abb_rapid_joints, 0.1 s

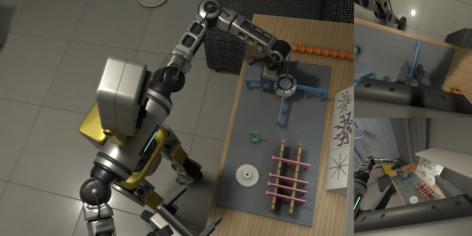R joints 70 49 -18 115 -65 74 -12, 374 -117 512, 23 93 -29, 97 -21 10, 110. L joints 46 95 -59 99 -83 90 -159, 286 501 126, -22 -7 -97, -29 96 0, 22. Torso joints 464. Base. Camera 543 -226 1443, -33 28 -90, 85 50 -16
T_ROB_R: MoveAbsJ [70.5,48.6,-17.7,114.8,-64.6,74.3,-11.9], vmax, fine, tool0;
T_ROB_R: g_MoveTo 110.0;
T_ROB_L: MoveAbsJ [46.0,95.1,-58.6,99.4,-83.4,89.7,-158.9], vmax, fine, tool0;
T_ROB_L: g_MoveTo 21.8;
Set_torso [464.3];
Set_base [0.0,0.0,0.0];

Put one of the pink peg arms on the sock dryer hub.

T_ROB_R: MoveAbsJ [70.5,48.6,-17.7,114.7,-64.6,74.3,-11.9], vmax, fine, tool0;
T_ROB_L: MoveAbsJ [48.4,93.8,-54.6,99.1,-81.0,95.6,-148.9], vmax, fine, tool0;
